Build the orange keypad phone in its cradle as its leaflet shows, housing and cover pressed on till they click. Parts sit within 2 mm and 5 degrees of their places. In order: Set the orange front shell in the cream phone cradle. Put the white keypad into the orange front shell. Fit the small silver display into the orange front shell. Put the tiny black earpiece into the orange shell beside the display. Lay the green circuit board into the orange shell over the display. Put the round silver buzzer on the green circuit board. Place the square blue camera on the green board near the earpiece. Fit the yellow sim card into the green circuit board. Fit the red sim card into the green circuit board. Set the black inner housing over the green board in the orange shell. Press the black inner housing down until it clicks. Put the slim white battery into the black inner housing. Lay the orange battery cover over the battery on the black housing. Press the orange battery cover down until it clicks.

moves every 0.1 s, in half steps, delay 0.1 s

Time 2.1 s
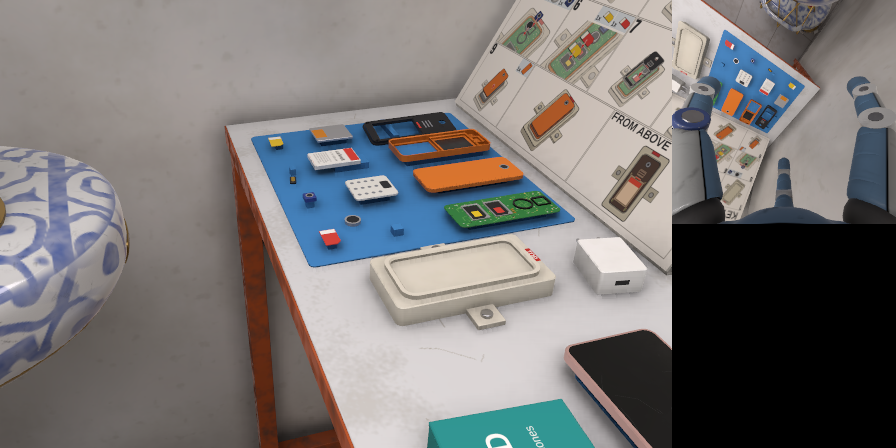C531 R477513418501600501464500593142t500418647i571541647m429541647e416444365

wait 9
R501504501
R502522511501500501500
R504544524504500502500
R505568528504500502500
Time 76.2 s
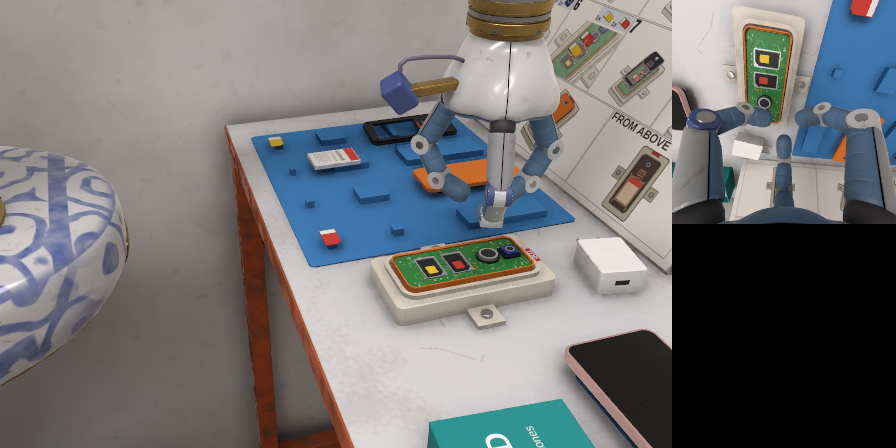C531 R530572373500600500510500600028t500477633i519511633m481511632e462461372

R428494581501470501500
R430498580500472503500
R430500580500472503500
R428500581501472501500
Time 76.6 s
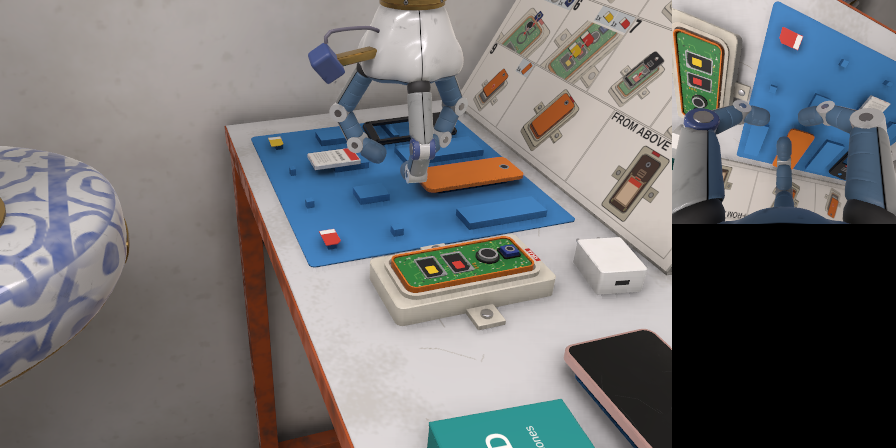C531 R512570393500600500485500599034t500475633i522513633m478513632e452456377

R427502580501472501500
R430506580500470500500
R431508579500470500500
R431510579501472501500
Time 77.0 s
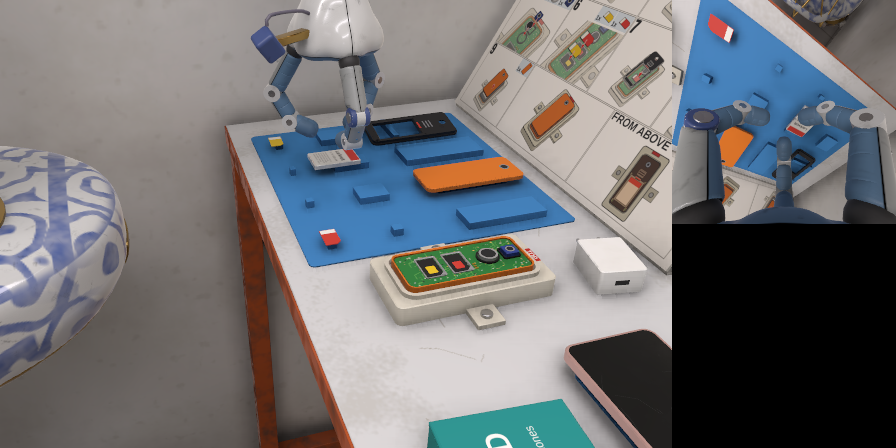C531 R496571411501600500463500593034t500475633i522513633m478513632e444453381

R434514576501472501500
R441518566501472501500
R453520552501472501500
R469522534501472501500
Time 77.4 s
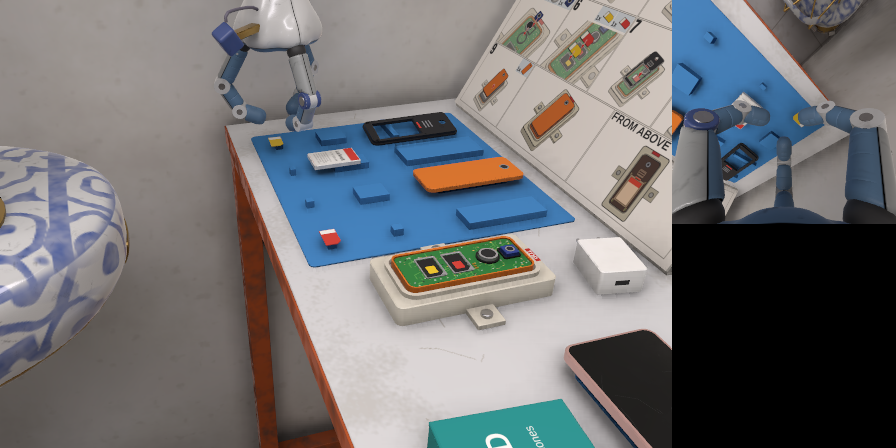C531 R482574427500600500444500583034t500475633i522513633m478513632e441453387

R482522519500474500500
R494514508500484500500e501506513
R497506503
hold
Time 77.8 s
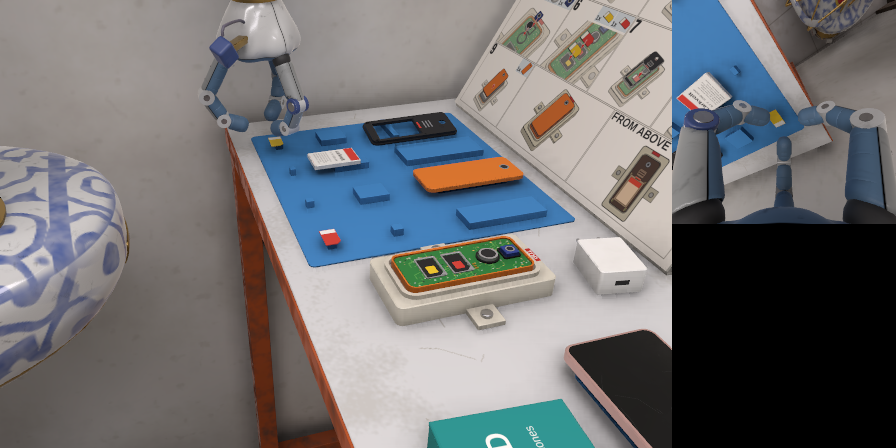C531 R477578432500600500430500571034t500475633i522513633m478513632e442455390

hold
hold
R501510499
R500520497
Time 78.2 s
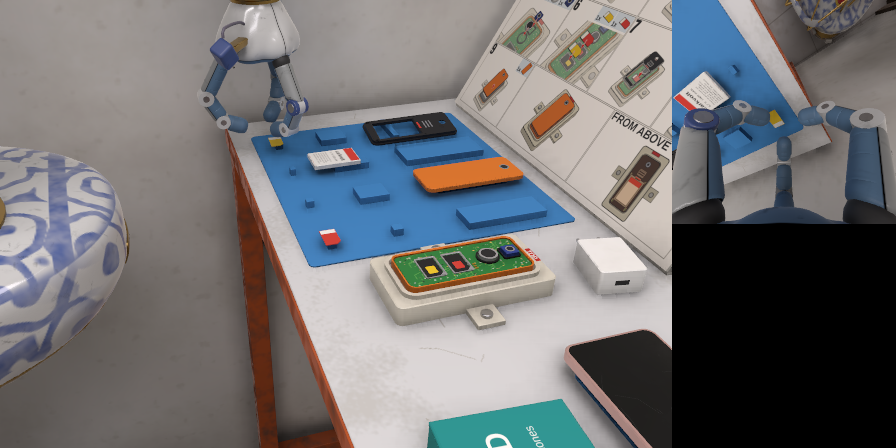C531 R477579432500600500430500571034t500475633i522513633m478513632e442455391

R500520497
R501514499
R501510499
R500506500
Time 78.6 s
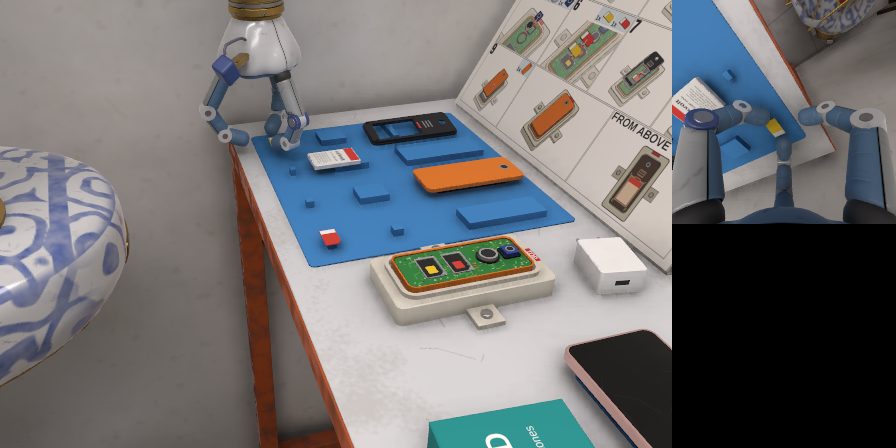C531 R477583432500600500430500571034t500475633i522513633m478513632e444457392

hold
hold
Rt500504500i497499500m502499500
Rt500506500i496497500m504497500
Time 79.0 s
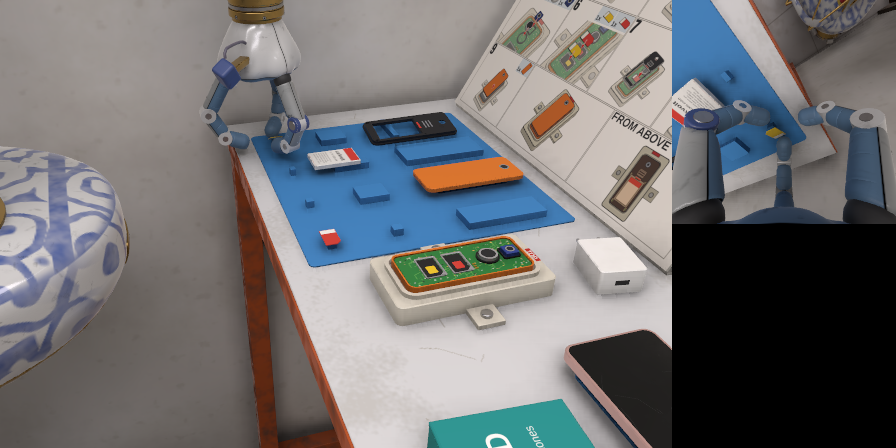C531 R477584432500600500430500571034t500475633i522513633m478513632e445457393

Ri496497500
Rt500504500i496497500m504497500
Rt500503500i496498500m499500500
Rt500498500i499500499m501499499
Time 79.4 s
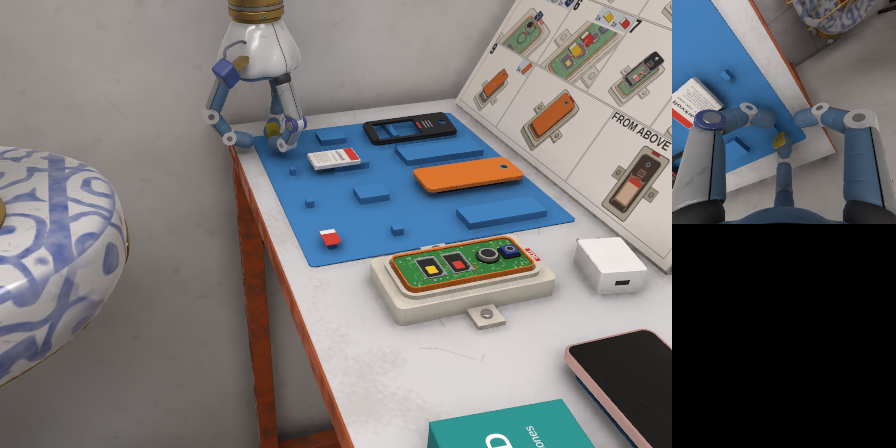C531 R477583432500600500430500571024t500481633i517510633m481511633e445457393

Rt500499499i499500498m503498498
Rt500500499i498499499m504497498
Rm504497498
hold
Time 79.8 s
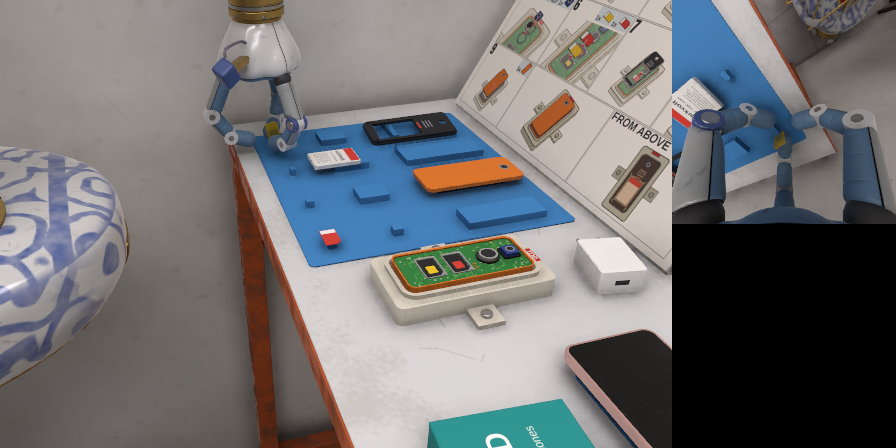C531 R477584432500600500430500571022t500481632i515509631m483511632e445457393

hold
Rt500501500m501499500
Rt500501501i501500501m500500501
Rt500501500i499499500m501500500
Ri498499500m501499500
Ri499500500m501500500
Rt500501501i501501501m500500501
hold
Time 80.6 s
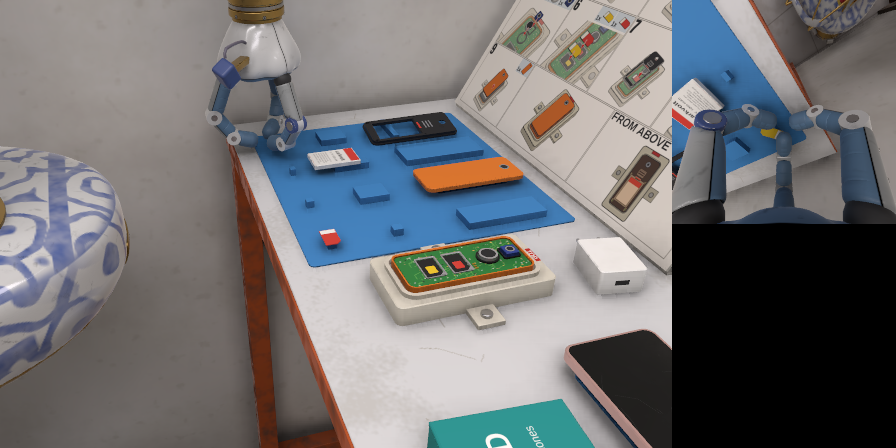C531 R477584432500600500430500571017t500482632i513507632m486508631e445457393

hold
hold
R500498500
R500494500
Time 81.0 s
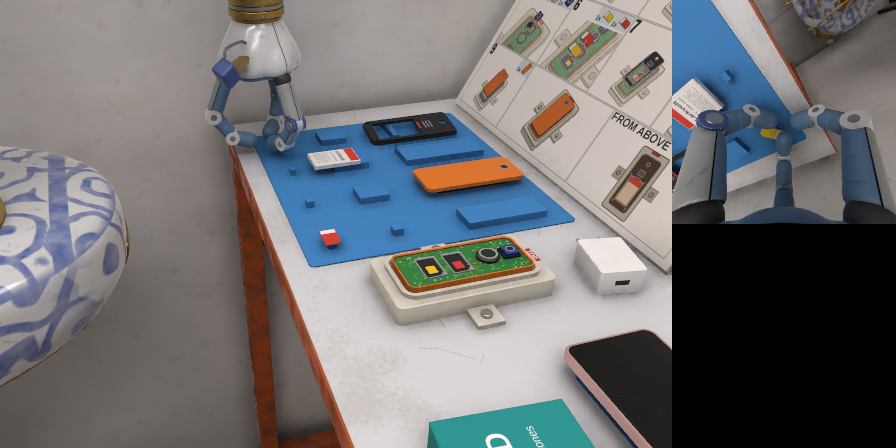C531 R477583432500600500430500571017t500483633i514508633m486508632e445457393

R500486500
R500480500
R500478500
R500478500
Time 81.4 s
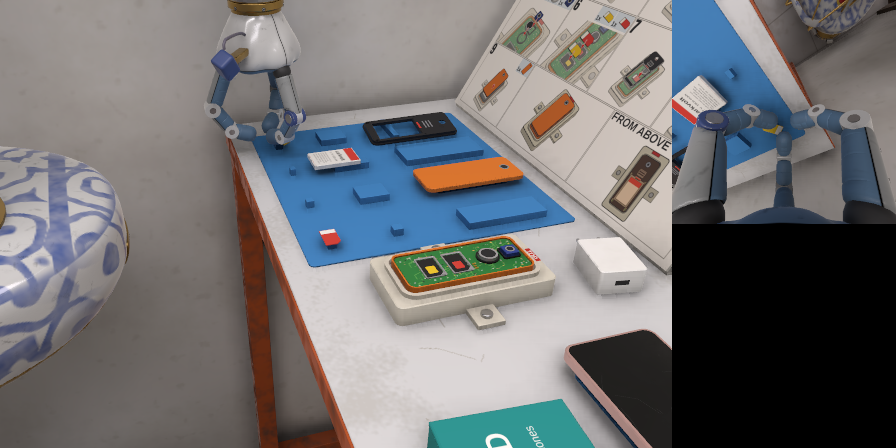C531 R477581432500600500430500571017t500483633i514508633m485509632e443456391

R500484500
hold
hold
hold
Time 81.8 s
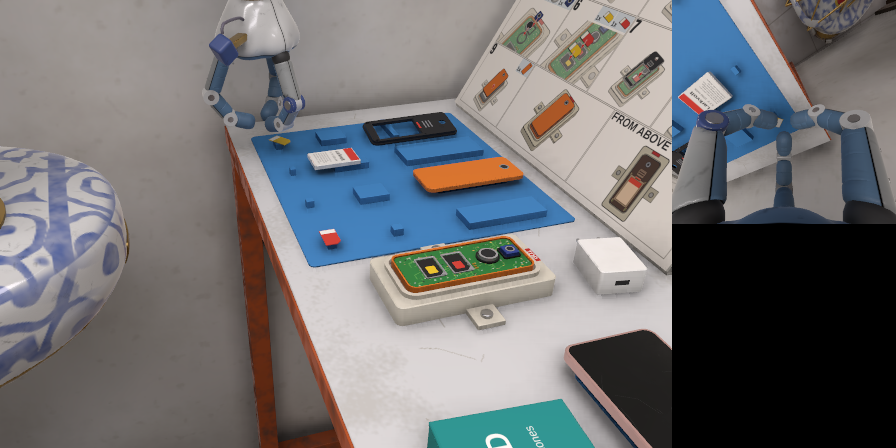C531 R477578432500600500430500571017t500483633i514508633m485509632e442455390

R500494500t500494500i505503500m495503500
R500492500t500491500i508504500m493504500
hold
Rm496502500
hold
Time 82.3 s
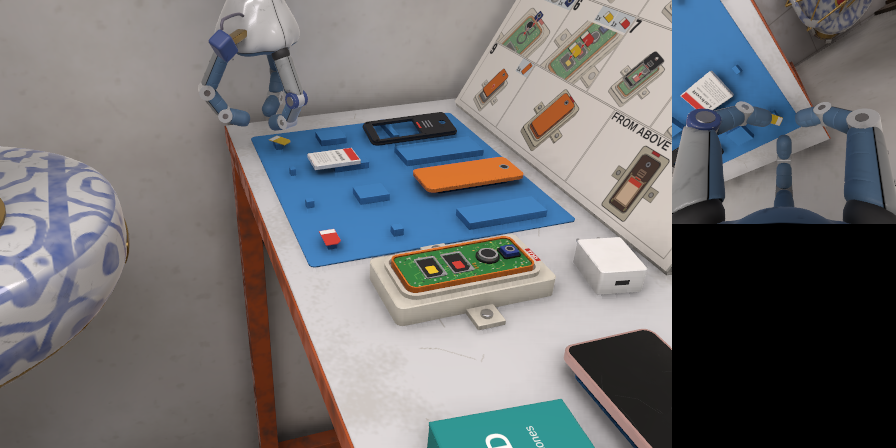C531 R477577432500600500430500571031t500476633i521512633m480512632e441454389

R500498500
R501498499500498500500
R504498499500484500500
R507500499500472500500
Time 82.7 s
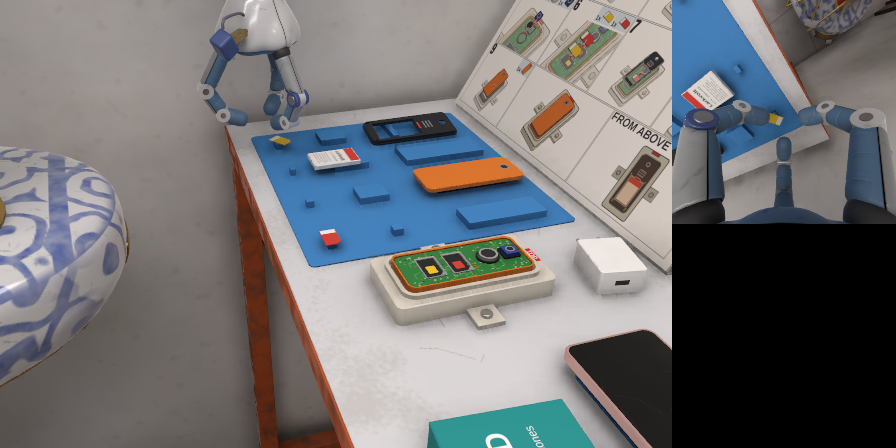C531 R477576432500600500428500570035t500474633i522512633m478513632e441454389

R507502499500466500500
R507502496500466500500
R507502496501464501500
R506504497501464501500
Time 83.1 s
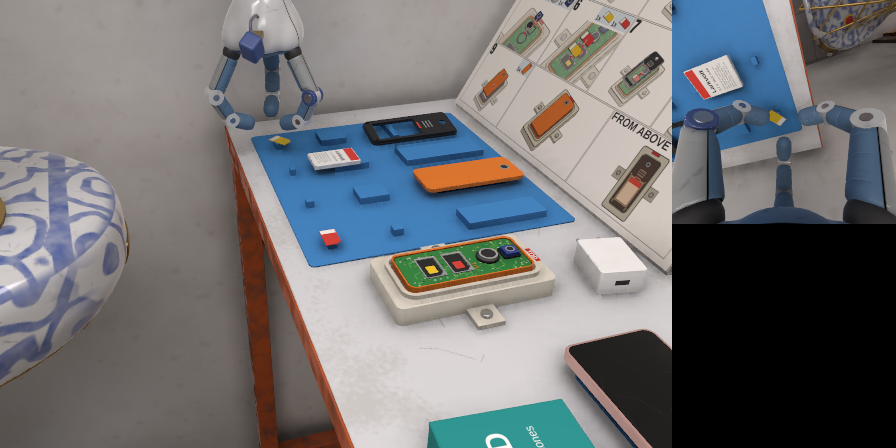C531 R479577431500600500413500549035t500474633i522512633m478513632e443455388

R504504499500466500500
R503504500500466500500
R500504500500466500500
R500504500500468500500
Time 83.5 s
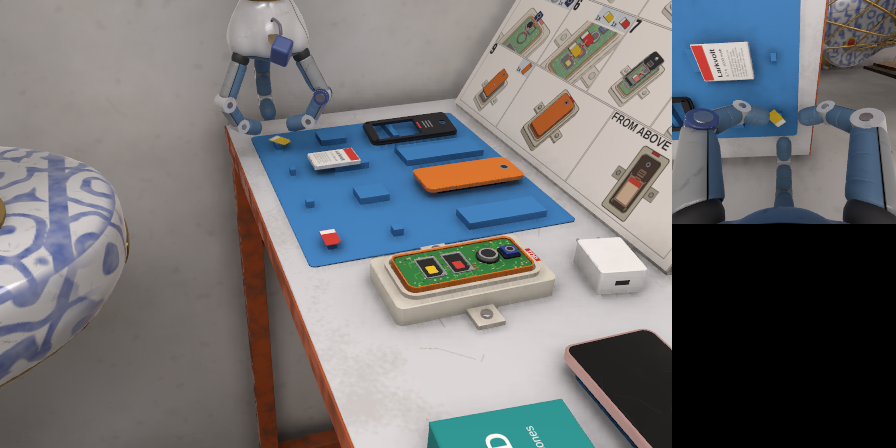C531 R480578431500600500403500524035t500474633i522512633m478513632e446456387

R500504500500480500500
hold
hold
R500500500
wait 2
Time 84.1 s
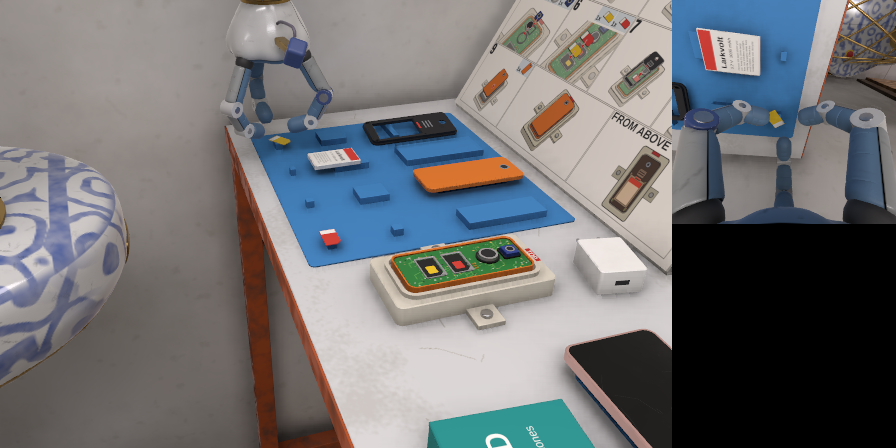C531 R480579431500600500401500512035t500474633i522512633m478513632e447456387

R500510500
R500520500
R500522500
R500518500
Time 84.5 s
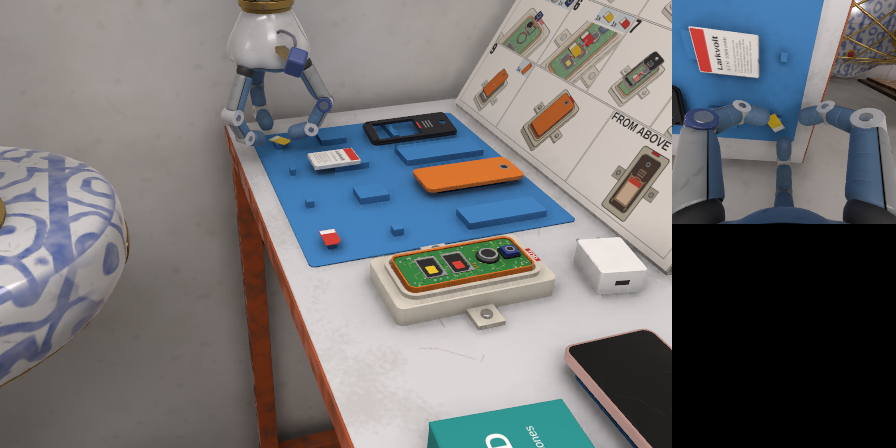C531 R480581431500600500401500513035t500474633i522512633m478513632e448457388

R500510500
R500504500
hold
Rt500504500i497499500m502499500
Rt500506500i495498500m504498500
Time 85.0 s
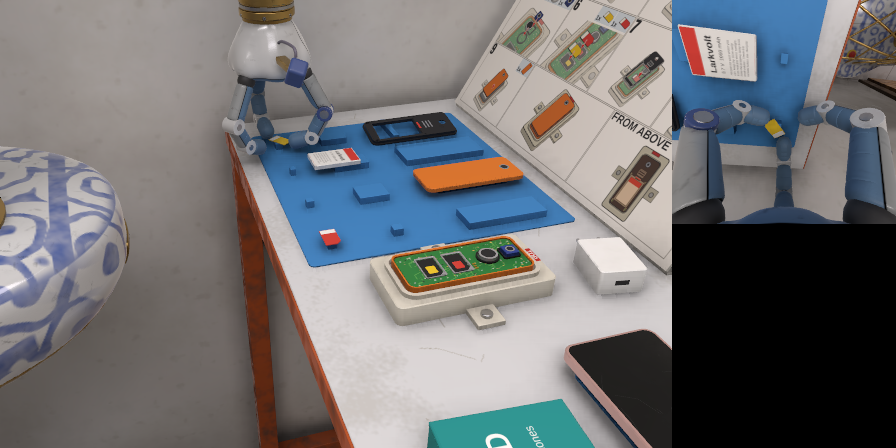C531 R480583431500600500401500513035t500474633i522512633m478513632e450458389

hold
Rt500504500i496497500m504498500
Rt500499499i499499499m501499499
Rt500501498i498499498m503498498
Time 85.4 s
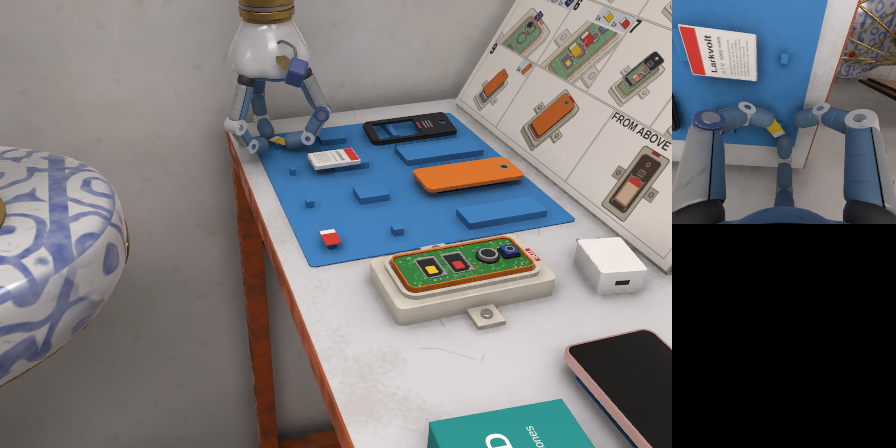C531 R480583431500600500401500513026t500479633i518510633m481512633e450458389

Rt500501499i498499499m503498499
Rm502498499
hold
hold
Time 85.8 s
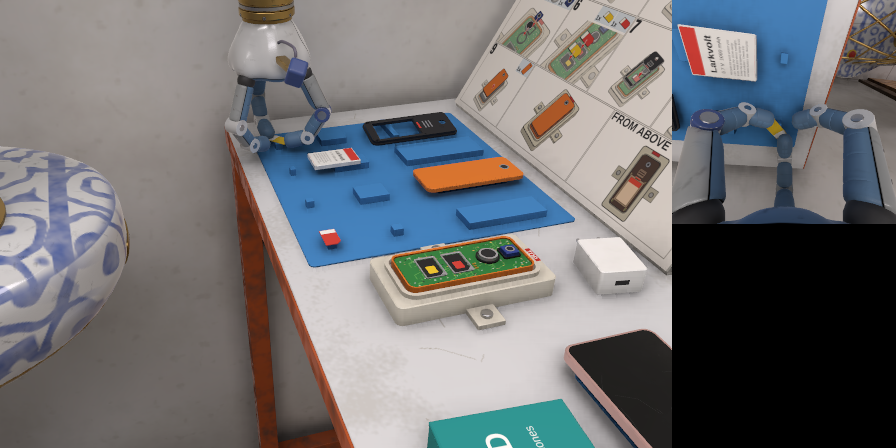C531 R480583431500600500401500513023t500479632i516509631m483511632e450458389

R500498500t500502499m502498499
R500494500i499500500
R500486500
R499480499
